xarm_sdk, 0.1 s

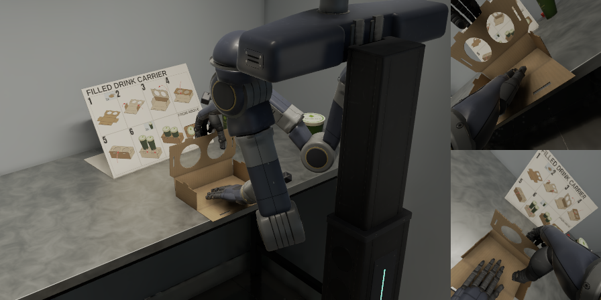R 467 4 1012, -9 0 -100, 99 14 -9, 78, tips 15 -1 125, 21 92 126, 4 94 125, -12 95 122, -27 93 108. L 346 3 817, 22 -3 -98, -98 1 -22, 29, tips 56 -104 74, 27 -143 97, 4 -153 102, -17 -144 99, -40 -123 86. Base. Camera -811 948 1727, 71 -56 -42, -62 -79 -1
right.set_servo_cartesian([467.0, 3.9, 1012.2, -174.9, -0.5, 98.0])
right.set_gripper_position(695)
right.move_thumb(15.0, -0.5, 124.7)
right.move_index(21.3, 91.6, 126.2)
right.move_middle(3.8, 94.3, 125.0)
right.move_ring(-12.5, 95.0, 121.6)
right.move_little(-27.0, 92.9, 107.8)
left.set_servo_cartesian([346.5, 3.5, 817.5, -167.5, -1.7, -91.2])
left.set_gripper_position(261)
left.move_thumb(56.0, -103.8, 74.4)
left.move_index(26.8, -143.4, 97.0)
left.move_middle(4.4, -153.2, 102.4)
left.move_ring(-17.4, -143.8, 99.1)
left.move_little(-40.1, -122.7, 85.5)
base.move(0.0, 0.0, 0.0)

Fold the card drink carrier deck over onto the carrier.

right.set_servo_cartesian([430.3, 9.3, 1008.6, -173.1, -0.2, 93.0])
right.set_gripper_position(693)
right.move_thumb(15.1, -0.7, 124.6)
right.move_index(20.6, 92.2, 125.2)
right.move_middle(3.8, 93.8, 125.1)
right.move_ring(-12.5, 94.8, 121.6)
right.move_little(-27.8, 95.6, 106.6)
left.set_servo_cartesian([341.4, 4.7, 806.2, -171.4, -1.9, -90.8])
left.set_gripper_position(127)
left.move_thumb(56.0, -104.2, 74.6)
left.move_index(26.7, -143.4, 97.1)
left.move_middle(5.2, -133.7, 119.2)
left.move_ring(-17.4, -143.8, 98.1)
base.move(0.1, 0.0, 0.0)
